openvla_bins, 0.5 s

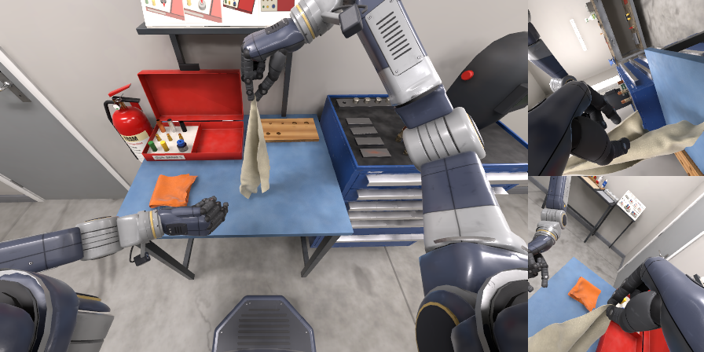R -21 -171 410, -26 62 74, -96 -7 -27, 0, tips 13 41 124, 16 52 126, 6 45 63, -10 43 56, -22 42 51. L -118 71 501, 44 -46 77, -89 -34 30, 11, tips 15 -28 125, 15 -65 125, 6 -44 75, -10 -40 66, -22 -40 59. Base. Head 0 52. Camera 1470, 0 -61 -79

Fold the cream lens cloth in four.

128 128 128 128 128 128 1 128 128 128 128 128 128 128 128 128 128 128 128 128 128 128 128 128 128 128 128 128 31 128 128 128 128 128 128 128 128 128 128 128 128 128 128 128 128 128 128 128 128
